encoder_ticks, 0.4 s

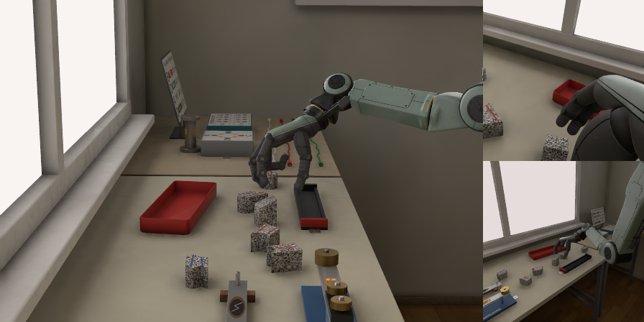R joints 52 12 84 47 -75 -34, 542 -287 97, 23 40 -89, 96 -25 13, 59, tips 19 18 149, 31 95 150, 8 95 150, -13 49 80. Torso joints 749. Base. Camera 1181 1309 544, -31 -92 -23, -95 32 1
2636,2188,3007,2577,1196,1666,59,19,18,149,31,95,150,8,95,150,-13,49,80,749,0,0,2048

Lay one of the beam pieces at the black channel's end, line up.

2641,2322,2772,2658,1153,1601,60,19,17,149,31,96,150,8,96,150,-14,49,79,749,0,0,2048
